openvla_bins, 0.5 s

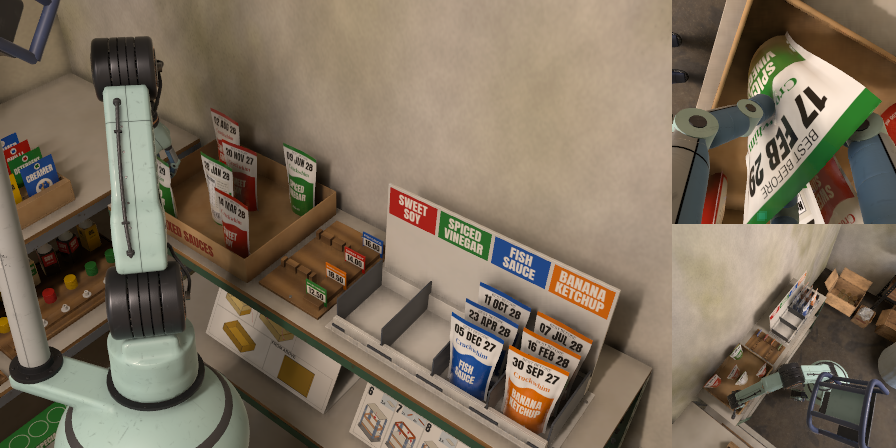R -410 -118 1734, 3 68 74, 68 -55 48, 15, tips 0 -16 148, 11 7 148, -14 9 147. Base. Camera 1146, -1 -77 -64

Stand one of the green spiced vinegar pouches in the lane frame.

131 76 81 128 128 128 0 128 129 128 126 127 127 130 127 127 128 128 128
